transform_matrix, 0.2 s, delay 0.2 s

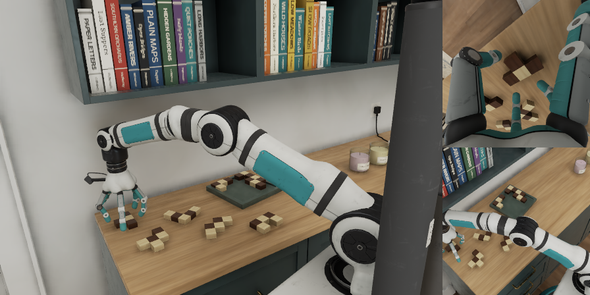R 752 189 44, -1 0 -100, -15 -99 0, 89, tips 0 -52 147, 111 -36 131, 31 42 146, -31 43 147, -113 -37 129. Base. Camera -170 560 564, 72 -62 -32, -66 -75 -4
matrix: 0.989 -0.150 -0.006 0.752 -0.150 -0.989 -0.002 0.189 -0.006 0.003 -1.000 0.044; gripper: 0.089; thumb: 0.000 -0.052 0.147; index: 0.111 -0.036 0.131; middle: 0.031 0.042 0.146; ring: -0.031 0.043 0.147; little: -0.113 -0.037 0.129
base: 0.000 0.000 0.000

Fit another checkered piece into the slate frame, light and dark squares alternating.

matrix: 0.989 -0.150 -0.001 0.752 -0.150 -0.989 -0.002 0.191 -0.001 0.002 -1.000 0.041; index: 0.114 -0.037 0.128
